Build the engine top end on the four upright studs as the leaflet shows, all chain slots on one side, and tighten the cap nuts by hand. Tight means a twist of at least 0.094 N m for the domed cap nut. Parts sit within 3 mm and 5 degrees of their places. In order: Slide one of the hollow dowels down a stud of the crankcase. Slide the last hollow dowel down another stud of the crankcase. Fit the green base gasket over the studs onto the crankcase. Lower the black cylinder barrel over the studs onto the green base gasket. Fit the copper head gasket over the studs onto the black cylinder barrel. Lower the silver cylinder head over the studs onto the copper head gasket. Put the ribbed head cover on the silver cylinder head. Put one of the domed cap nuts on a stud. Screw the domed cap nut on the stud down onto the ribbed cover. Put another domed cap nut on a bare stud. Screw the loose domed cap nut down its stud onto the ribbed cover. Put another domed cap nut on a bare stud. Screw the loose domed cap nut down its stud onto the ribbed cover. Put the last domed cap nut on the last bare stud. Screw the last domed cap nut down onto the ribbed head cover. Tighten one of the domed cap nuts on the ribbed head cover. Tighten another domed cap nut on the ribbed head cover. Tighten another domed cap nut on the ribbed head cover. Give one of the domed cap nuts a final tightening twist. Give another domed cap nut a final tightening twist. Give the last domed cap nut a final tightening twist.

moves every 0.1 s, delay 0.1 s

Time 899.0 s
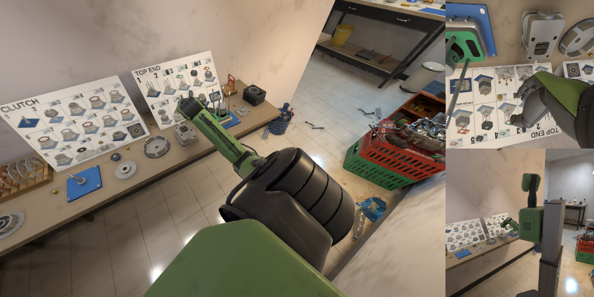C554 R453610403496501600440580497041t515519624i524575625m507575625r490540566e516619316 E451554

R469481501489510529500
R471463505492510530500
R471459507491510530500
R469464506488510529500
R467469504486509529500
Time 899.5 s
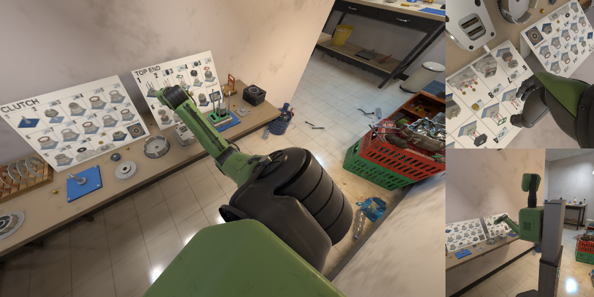C554 R438597405509522597407536500041t515519624i524575625m507575625r490540566e499612320 E451554

R467472501485509528500
R472472496483509527500
R477471491482510526500
R482475487481510525500
R485482486479511523500
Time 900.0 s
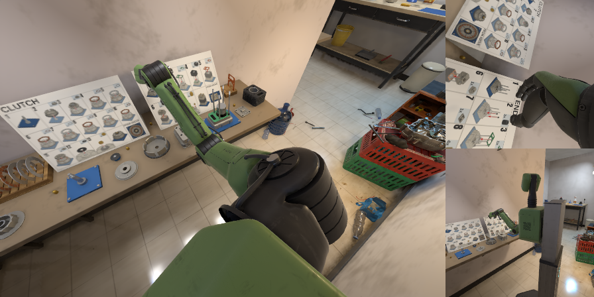C554 R423583403506555583402489514041t515519624i524575625m507575625r490540566e485601324 E451554

R484488488478511523500
R483492491480511521500
R488496495488507513500
R495498498496502505500
hold
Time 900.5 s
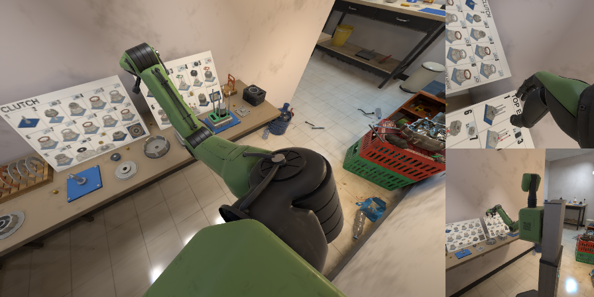C554 R416579397496578562413466537041t515519624i524575625m507575625r490540566e480596324 E451554

R500500499500500500500
B500500501
R500500500 B500500504
B500500510
B500500518
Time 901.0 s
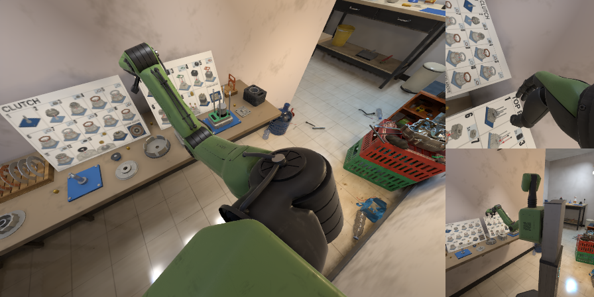C554 R416579397496578562413466537041t515519624i524575625m507575625r490540566e480596324 E451554

B500500526
R499500499 B500500534
B500500540
R499500499 B500500547
B500500553
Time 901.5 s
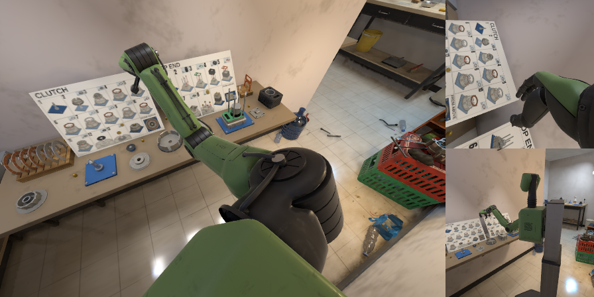C554 R416579397496578562413466537041t515519624i524575625m507575625r490540566e480596324 E451554

B500500558
B500500563
R499500499500500500500 B500500569
B500500573
B500500577
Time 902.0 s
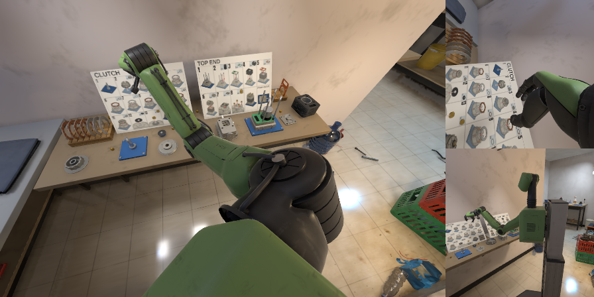C554 R415579397496578562413466537041t515519624i524575625m507575625r490540566e480596324 E451554

B500500580
B500500583
R499499500 B500500584
B500500585
B500500586
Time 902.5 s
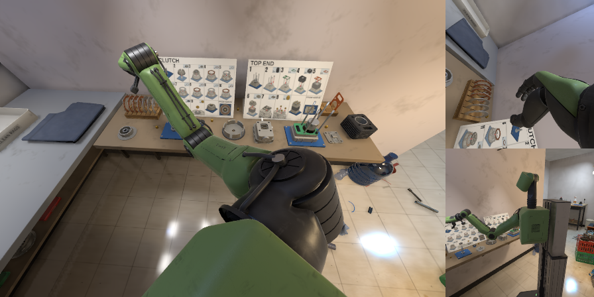C554 R415579397496578562413466537041t515519624i524575625m507575625r490540566e480596324 E451554

R500500499 B500500585
B500500585
B500500583
B500500581
B500500578
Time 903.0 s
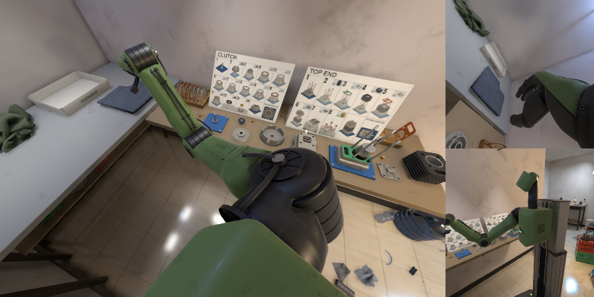C554 R415579397496578562413466537041t515519624i524575625m507575625r490540566e480596324 E451554

B500500574
B500500570
B500500566
B500500561
B500500554
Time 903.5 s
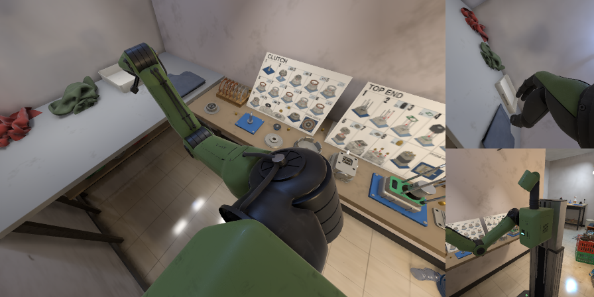C554 R415579397496578562413466537041t515519624i524575625m507575625r490540566e480596324 E451554

R501500500 B500500548
B500500542
B500500535
B500500528
R500499500 B500500520
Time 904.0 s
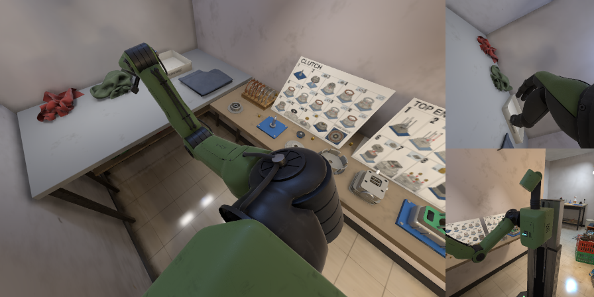C554 R416579397496578562413466537041t515519624i524575625m507575625r490540566e480596324 E451554

R501499500 B500500513
hold
R501500500 B496500501
B487500499
B477500500
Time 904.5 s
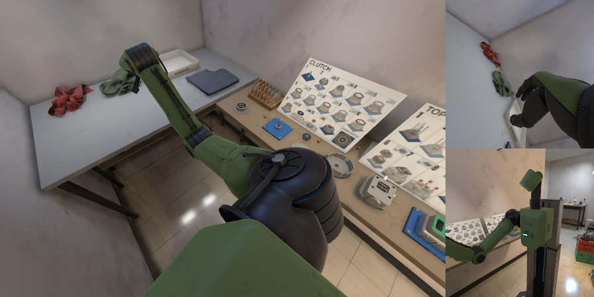C554 R416579397496578562413467537041t515519624i524575625m507575625r490540566e481596324 E451554

B467500500
B458500500
B450500500
B443500500
B438500500
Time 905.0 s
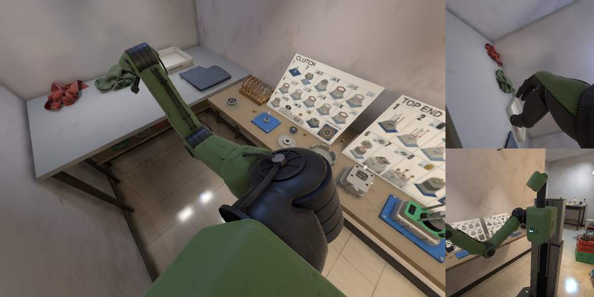C554 R416579397496578562413466537041t515519624i524575625m507575625r490540566e480596324 E451554

B434500500
B431500500
B430500499
B430500499
R500500500 B432500500
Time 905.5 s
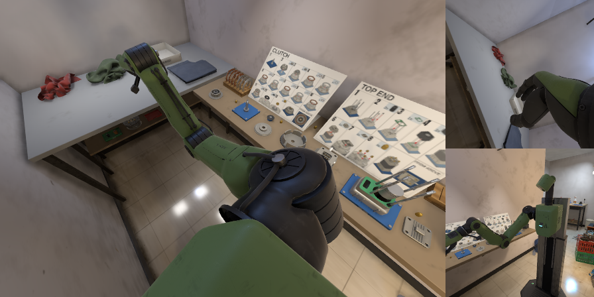C554 R416578397496578562413466537041t515519624i524575625m507575625r490540566e480596324 E451554

B436500500
B441500500
B447500500
B454500500
B462500500
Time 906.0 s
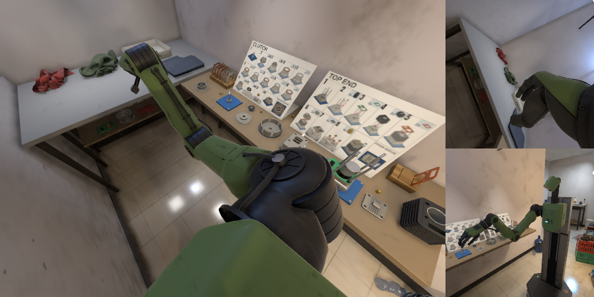C554 R416578397496578562413466537041t515519624i524575625m507575625r490540566e480596325 E451554

B471500500
B481500500
hold
B498500500
hold
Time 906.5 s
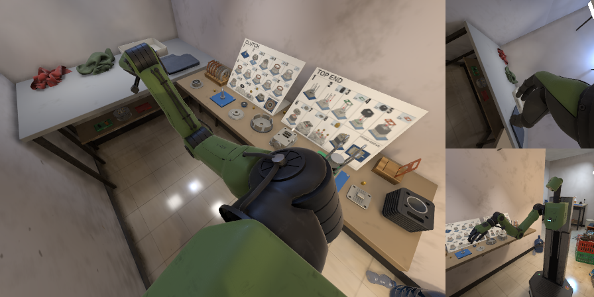C554 R416579397496578562413466537041t515519624i524575625m507575625r490540566e480596324 E451554

B498500500
B497500500
B496500500
B495500500
B494500500
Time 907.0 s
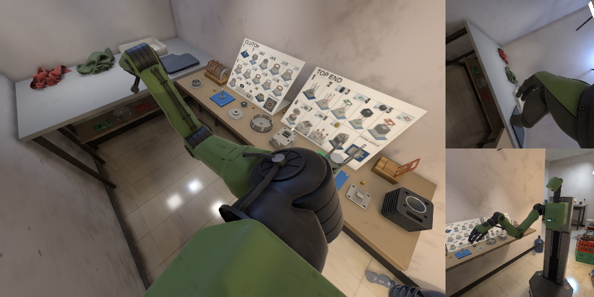C554 R416579397496578562413466537041t515519624i524575625m507575625r490540566e480596324 E451554

B493500500
B493500500
B492500500
B491500500
B491500500
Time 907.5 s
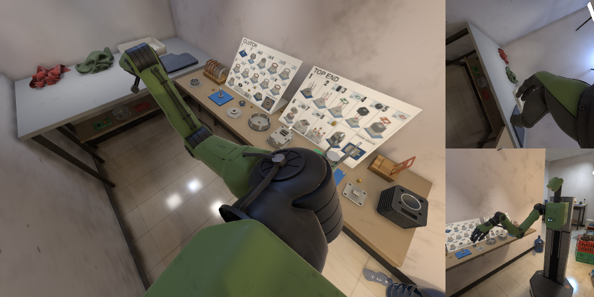C554 R416579397496578562413466537041t515519624i524575625m507575625r490540566e480596324 E451554

B490500500
B490500500
B490500500
B490500500
B489500500
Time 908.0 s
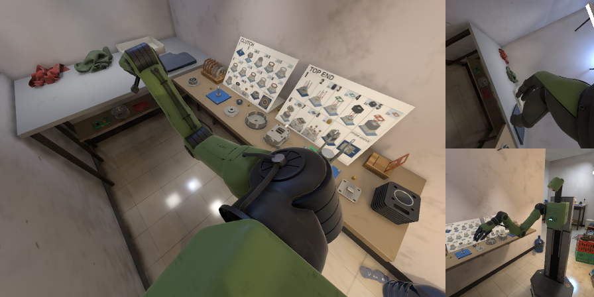C554 R416579397496578562413466537041t515519624i524575625m507575625r490540566e480596324 E451554

B489500500
B489500500
B489500500
B489500500
B489500500
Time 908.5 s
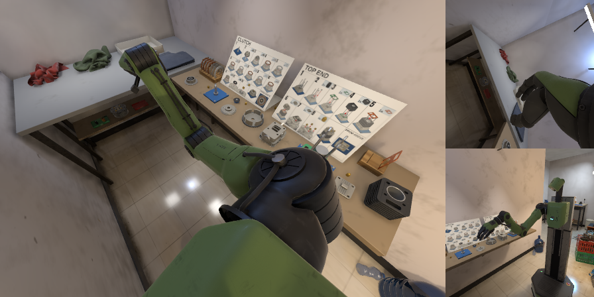C554 R416579397496578562413466537041t515519624i524575625m507575625r490540566e480596324 E451554

B490500500
B490500500
B491500500
B491500500
B492500500
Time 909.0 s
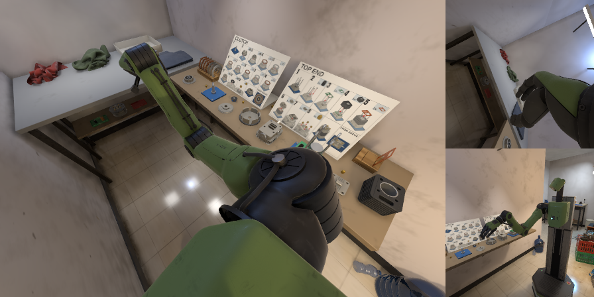C554 R416579397496578562413466537041t515519624i524575625m507575625r490540566e480596324 E451554

B492500500
B493500500
B494500500
B495500500
B496500500
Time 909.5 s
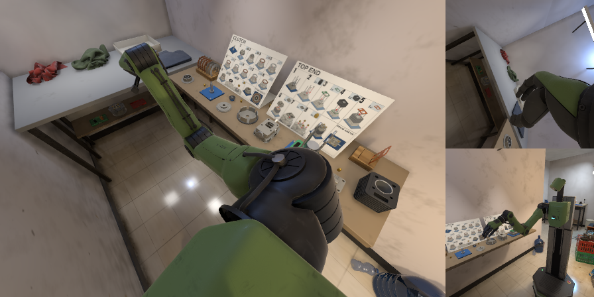C554 R416579397496578562413466537041t515519624i524575625m507575625r490540566e480596324 E451554

B497500500
hold
B499500500
hold
hold
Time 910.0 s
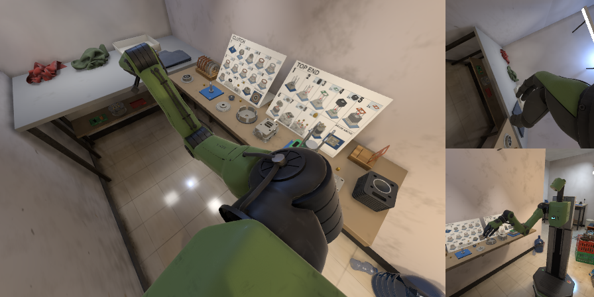C554 R416579397496578562413466537041t515519624i524575625m507575625r490540566e480596324 E451554

hold
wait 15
R500497500e500497500
R500489500e500489500
R500480500e500481500
R500475499e499477500
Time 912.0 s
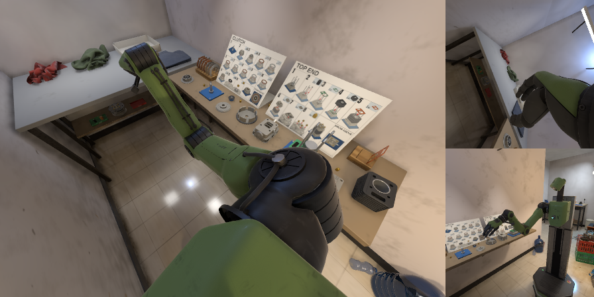C554 R416578397496578562413466537041t515519624i524575625m507575625r490540566e480595324 E451554

R500475499e499477501
R500478500e500479500
R500485500e502483499
hold
hold
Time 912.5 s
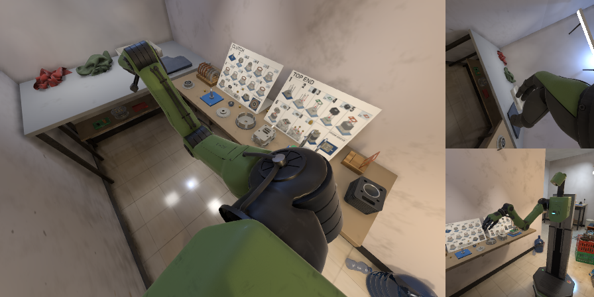C554 R416579397496578562413466537041t515519624i524575625m507575625r490540566e480596324 E451554

hold
hold
hold
R496511495496500499500
R491523491493499497500
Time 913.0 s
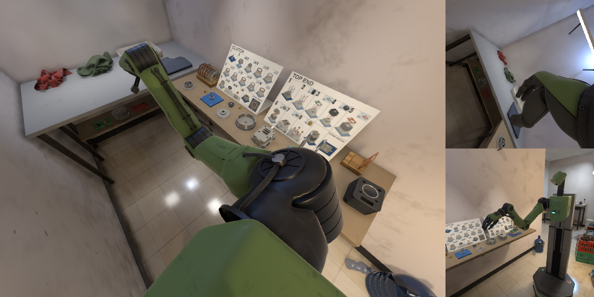C554 R416579397496578562413466537041t515519624i524575625m507575625r490540566e480596324 E451554

R489529489491499496500
R490526488492499496500
R494516492495499498500
R498505497498500499500
hold
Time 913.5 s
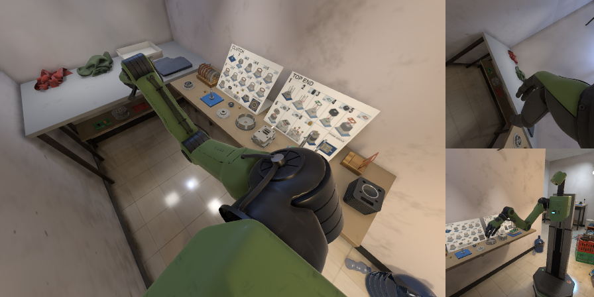C554 R412591392499586552411476539041t515519624i524575625m507575625r490540566e478598321 E451554

hold
hold
B500500497
B500500493
B500500488
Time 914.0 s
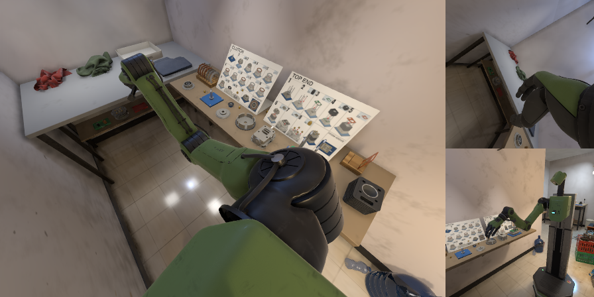C554 R412591392500586551411476539041t515519624i524575625m507575625r490540566e478598321 E451554

B500500486
B500500486
B500500489
B500500493
hold
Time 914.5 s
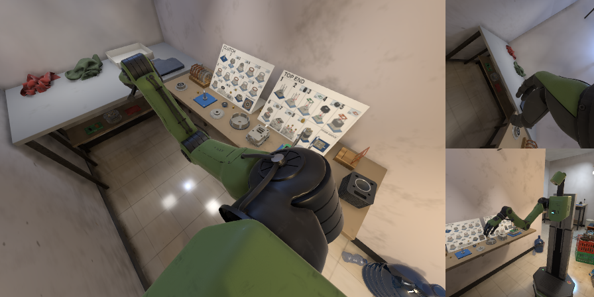C554 R412591392500586551411476539041t515519624i524575625m507575625r490540566e477598321 E451554

hold
hold
hold
hold
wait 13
B503500500
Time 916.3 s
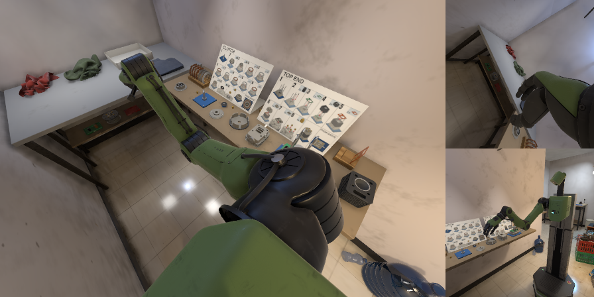C554 R412591392500586551411476539041t515519624i524575625m507575625r490540566e477598321 E451554

B514500500
B530500500
B545500500
B553500500
B554500500
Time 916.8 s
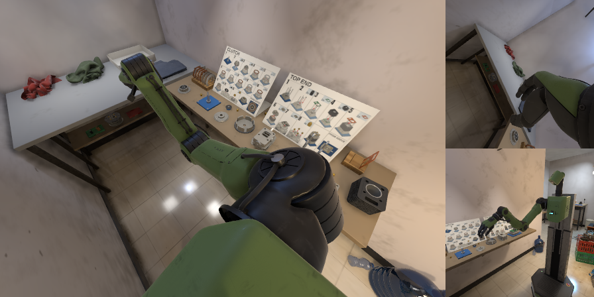C554 R412591392500586551411476539041t515519624i524575625m507575625r490540566e478598321 E451554

B547500500
B535500500
B519500500
B505500498
B499500492
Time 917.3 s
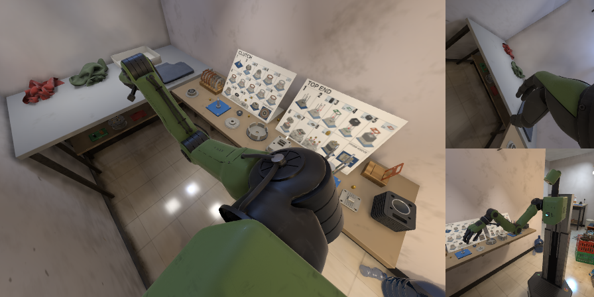C554 R412591392500586551411477539041t515519624i524575625m507575625r490540566e478597320 E451554

B499500484
B500500476
R499502502 B500500468
B500500461
R502499500 B500500454
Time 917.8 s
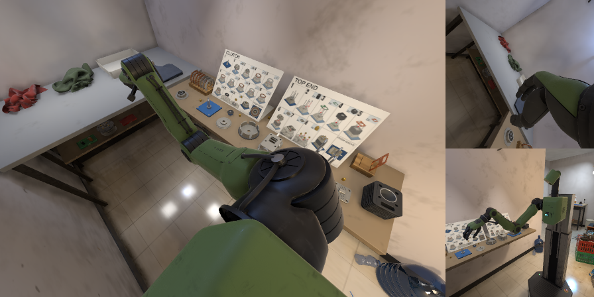C554 R412591392500586551411476539041t515519624i524575625m507575625r490540566e478598321 E451554

B500500448
B500500441
R500500500 B500500436
R501500500 B500500431
B500500427
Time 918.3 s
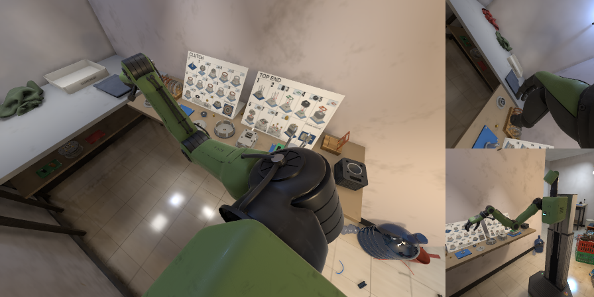C554 R412591392500586551411476540041t515519624i524575625m507575625r490540566e478598321 E451554

B500500423
B500500420
B500500417
B500500416
R501499500 B500500415
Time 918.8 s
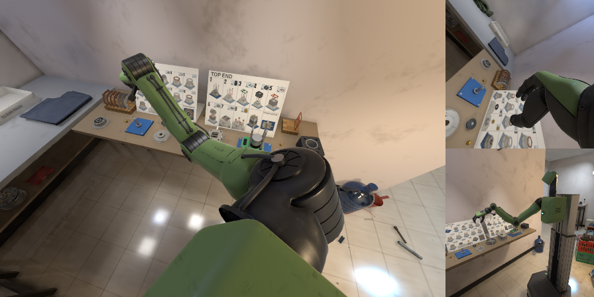C554 R412591392500586551411476540041t515519624i524575625m507575625r490540566e478598321 E451554

B500500415
B500500416
B500500417
B500500419
B500500422
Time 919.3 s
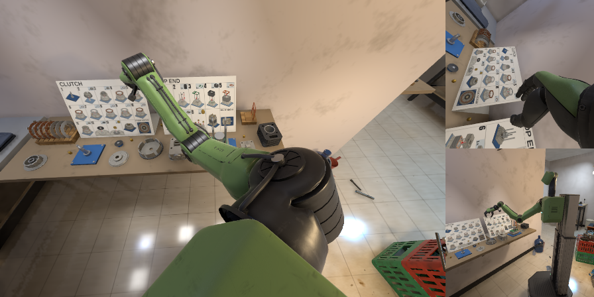C554 R412591392500586551411476540041t515519624i524575625m507575625r490540566e478598321 E451554

B500500426
B500500430
B500500435
R500500500 B500500440
B500500446
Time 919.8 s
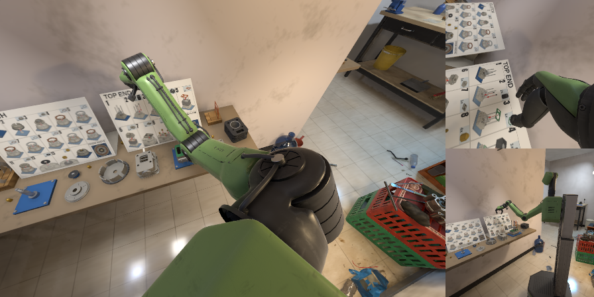C554 R412591392500586551411476540041t515519624i524575625m507575625r490540566e478598321 E451554

R499500499 B500500453
B500500460
B500500467
B500500475
B500500483
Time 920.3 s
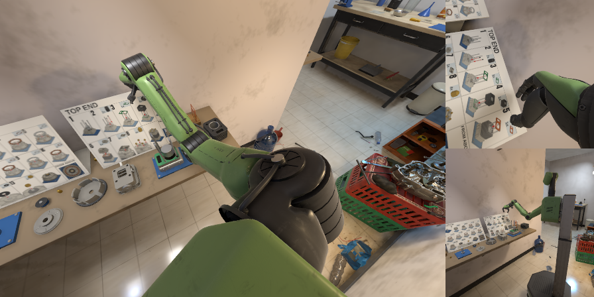C554 R412591392500586551411476539041t515519624i524575625m507575625r490540566e477598321 E451554

R499500499 B500500490
B501500494
R499500500 B504500488
B508500474
R501500502 B512499459
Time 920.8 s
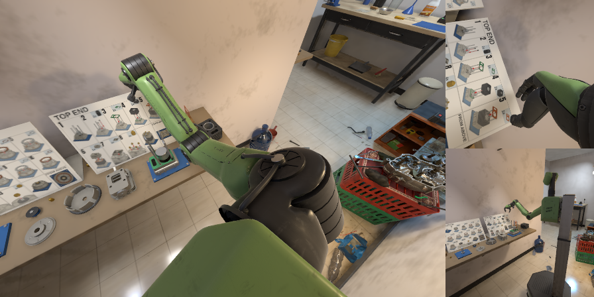C554 R412591392500586551411476539041t515519624i524575625m507575625r490540566e478598322 E451554

B516499446
B519499437
R500501500 B521499430
B522498426
R501500500 B523498426
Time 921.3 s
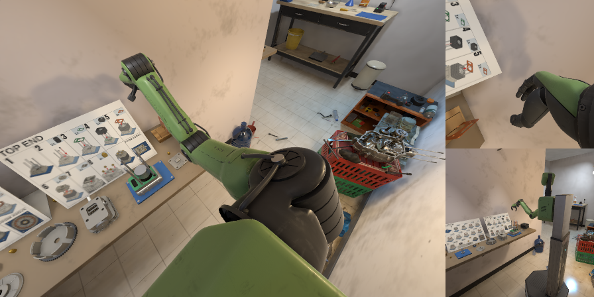C554 R412591392500586551411476539041t515519624i524575625m507575625r490540566e478598321 E451554

B522499430
B519499437
B516499444
B513499455
R500499500 B510499469
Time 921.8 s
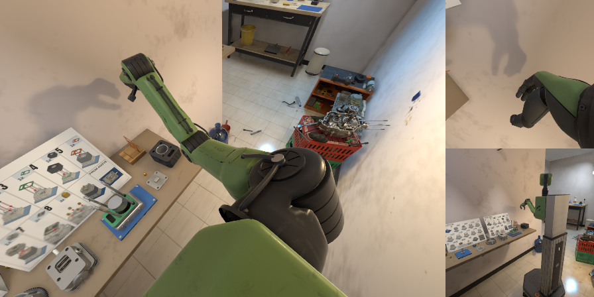C554 R412591392500586551411476540041t515519624i524575625m507575625r490540566e478598321 E451554

R499500500 B505500485
R498499498
hold
hold
hold
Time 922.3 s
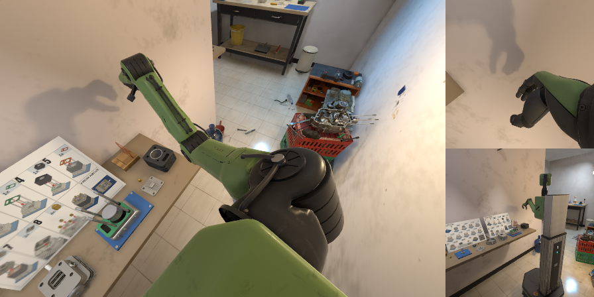C554 R412591392500586551411476539041t515519624i524575625m507575625r490540566e477598321 E451554

hold
hold
R500500500
hold
hold
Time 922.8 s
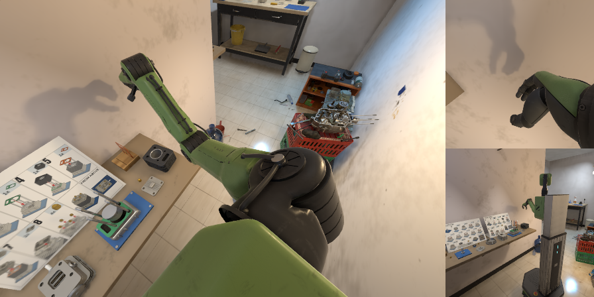C554 R412591392500586551411476539041t515519624i524575625m507575625r490540566e477597321 E451554

R499503498498500499500
R494521487490500496500
R488539475482500492500
R486547466477500489500
R488546462477501488500
R491542458477501487500
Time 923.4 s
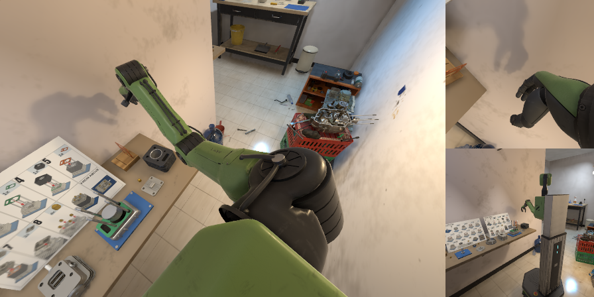C554 R408607380512596527410499543041t515519624i524575625m507575625r490540566e472596317 E451554

R493539454477501486500
R495535450478500485500
R497530452480500485500
R498517469487500490500
R499506488
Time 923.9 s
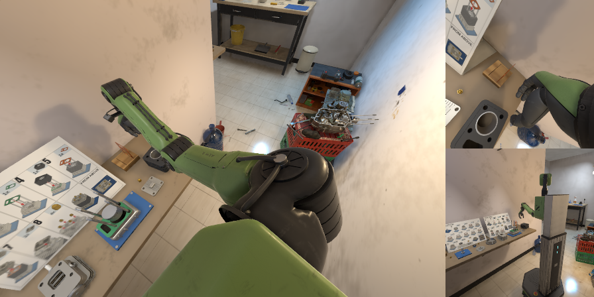C554 R406626355537592489415538537041t515519624i524575625m507575625r490540566e464593311 E451554

hold
hold
hold
R499505499e500506500
R500513500e500514500
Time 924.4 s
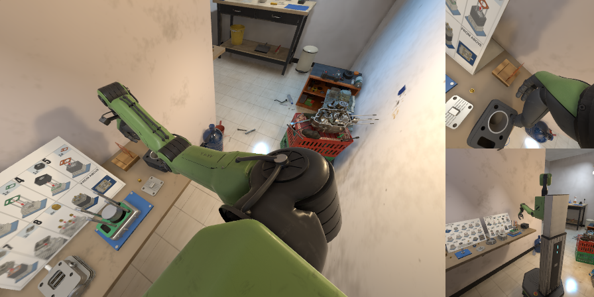C554 R406627353538592488416539536041t515519624i524575625m507575625r490540566e464594311 E451554

R500520500e500520500
R500522501e500522500
R500520500e500521500
R500513500e500515500
R500505500
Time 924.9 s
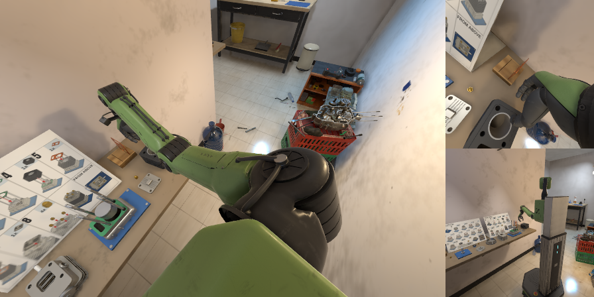C554 R406627353538592488416539536041t515519624i524575625m507575625r490540566e464594311 E451554

hold
hold
hold
R502514498
R504526496499499499500
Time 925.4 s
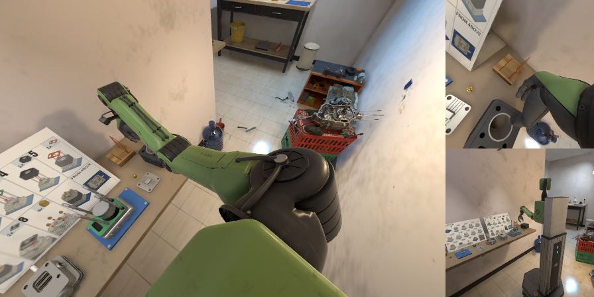C554 R406627353537592488415539536041t515519624i524575625m507575625r490540566e464594310 E451554

R505527495
R504519496500499500500
R503513497
R503510498
R503508499
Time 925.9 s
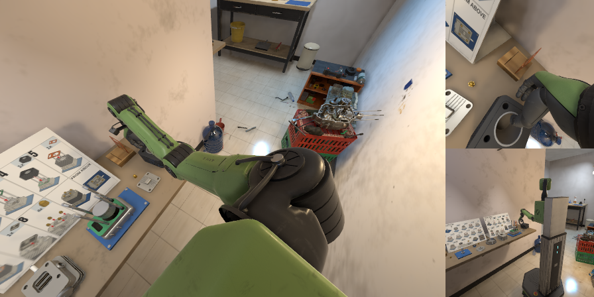C554 R408638351538592488415540535041t515519624i524575625m507575625r490540566e467600308 E451554

R503508499
R502505500
R501502500
hold
hold
